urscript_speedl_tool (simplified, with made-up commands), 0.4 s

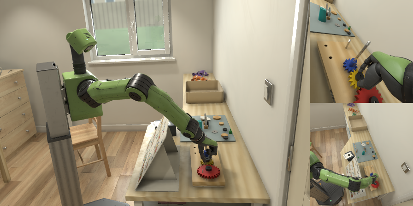R 205 671 1100, 0 100 1, 88 -1 48, 10, tips 10 30 125, 20 66 126, 6 45 70, -10 42 62. Base. Camera 737, -2 32 95, 100 6 0

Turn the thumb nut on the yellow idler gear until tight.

speedl(in_tool([0.000, 0.000, 0.000, 0.00, 0.00, 0.00]), a=5)
rq_move(222)
set_thumb([-0.003, -0.048, 0.011])
set_index([-0.010, 0.045, 0.012])
set_middle([0.000, 0.000, 0.000])
set_ring([0.000, 0.000, 0.000])
set_base([0.000, 0.000, 0.000])
